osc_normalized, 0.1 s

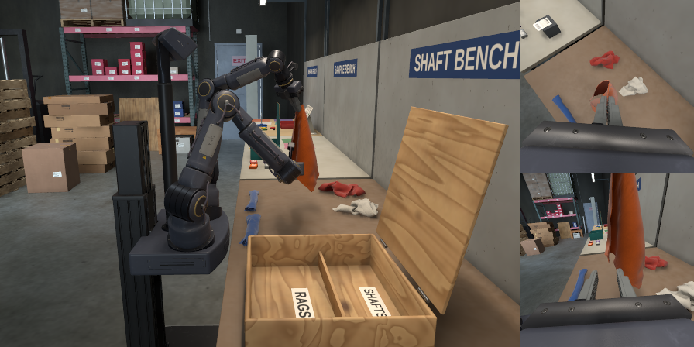R 416 130 1022, 7 99 -14, 100 -7 0, 34. L 459 242 1245, 41 39 -82, 70 -72 1, 2. Base. Camera 294 -1454 1374, 0 97 -23, 100 -1 -1

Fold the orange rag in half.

[0.010, 0.005, -0.001, -0.001, 0.000, 0.017, 0.39, 0.000, 0.000, 0.000, 0.000, 0.000, -0.021, 1.00, 0.000, 0.000, 0.000]
